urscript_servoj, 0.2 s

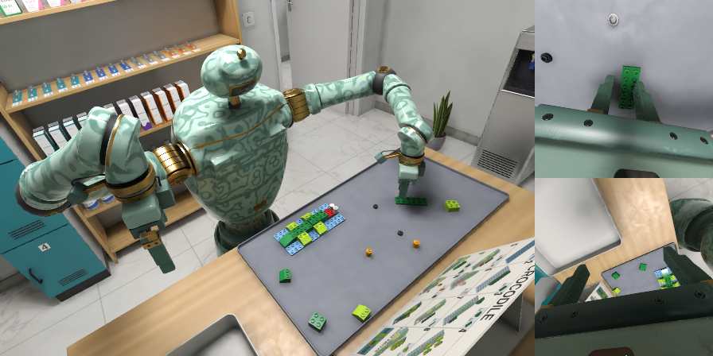R joints 159 60 -109 95 -130 159 -105, 440 -365 1152, -1 -1 -100, -96 29 0, 110. L joints 121 60 -113 105 -112 96 -135, 512 327 863, -1 -1 -100, -53 85 0, 30. Torso joints 201. Base. Camera 855 -390 1542, -66 42 -62, 61 78 -13
servoj([2.7768, 1.0401, -1.8962, 1.6508, -2.2684, 2.7768, -1.8379]) # right
rq_move(0) # right
servoj([2.1183, 1.0556, -1.9641, 1.8332, -1.9624, 1.6796, -2.3553]) # left
rq_move(185) # left
set_torso([0.201])
set_base([0.000, 0.000, 0.0000])

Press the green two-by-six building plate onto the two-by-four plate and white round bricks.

servoj([2.7706, 1.0424, -1.8931, 1.6538, -2.2683, 2.7738, -1.8340]) # right
servoj([2.1088, 1.0542, -2.0058, 1.7353, -1.9469, 1.6283, -2.3283]) # left
set_torso([0.202])
